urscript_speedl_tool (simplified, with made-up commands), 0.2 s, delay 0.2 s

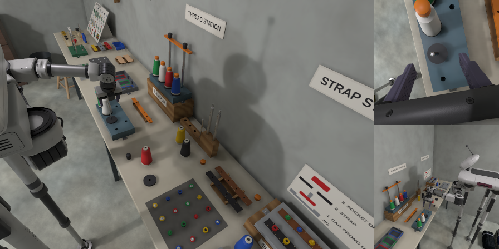R -344 646 862, -20 92 34, 84 -1 54, 69. Base. Camera 830, 5 67 74, 100 -8 0

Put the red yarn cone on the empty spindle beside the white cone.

speedl(in_tool([-0.229, 0.045, -0.064, 0.00, -0.32, -0.01]), a=5)
rq_move(101)
set_base([0.000, 0.000, 0.00])
